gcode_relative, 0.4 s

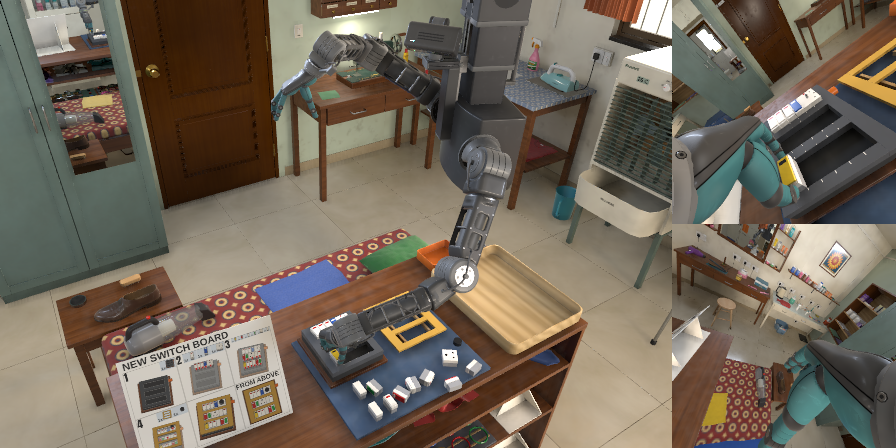R 586 39 688, 0 0 -100, 100 0 0, 96, tips 15 -12 123, 21 106 124, 4 106 125, -13 107 122. L 512 462 91, -1 4 -100, -40 91 4, 26, tips 15 -18 124, 15 -72 125, 7 -45 63, -10 -43 55. Base. Camera 648 1582 1380, -10 -81 -58, -99 12 0

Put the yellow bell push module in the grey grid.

T2 G91 G1 X-0.3 Y0.1 Z-2.2 A-0.6 B-0.3 C0.0 S10.3
